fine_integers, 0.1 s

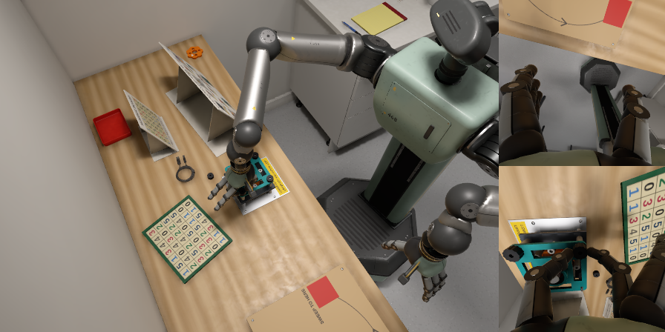R 600 -228 121, 5 0 -100, 99 -12 5, 19, tips 0 -22 145, 23 103 128, 0 15 147, -23 103 128. L 440 282 278, 0 0 -100, 0 -100 0, 126, tips 0 76 145, 23 -74 147, 0 -74 147, -23 -74 147. Base. Camera 888 263 1222, -29 -43 -86, -80 61 -4
60029,-22762,12060,23240,20622,550,1949,0,-2224,14525,2303,10313,12849,0,1495,14703,-2303,10314,12849,43965,28185,27750,31383,-10,-4,12610,0,7574,14486,2303,-7408,14653,0,-7408,14653,-2303,-7408,14653,0,0,0

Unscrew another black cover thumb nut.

59971,-22637,12071,17283,25950,660,507,0,-2124,14525,2303,10342,12834,0,1295,14703,-2303,10343,12833,43949,28176,27763,31388,-9,-1,12610,0,7575,14485,2303,-7408,14653,0,-7408,14653,-2303,-7408,14653,-1,2,1
